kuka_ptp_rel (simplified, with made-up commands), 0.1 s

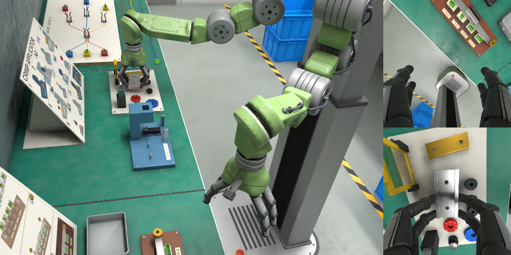R joints 17 -5 53 46 140 114 -45, 505 -340 841, -1 -5 -100, -98 18 0, 37, tips 18 -27 146, 18 27 146, -18 27 145, -18 -27 146. L joints 41 -21 85 48 119 149 -151, 386 460 997, -1 0 -100, 65 -76 0, 126, tips 18 74 147, 18 -74 147, -18 -74 147, -18 74 147. Torso joints 775. Base. Camera 682 970 1681, -24 -74 -62, -96 26 7

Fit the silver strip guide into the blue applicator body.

R: PTP_REL {A1 -2.12, A2 -2.20, A3 2.99, A4 1.39, A5 -1.99, A6 3.44, A7 -0.19}
R: GRIP(22.9)
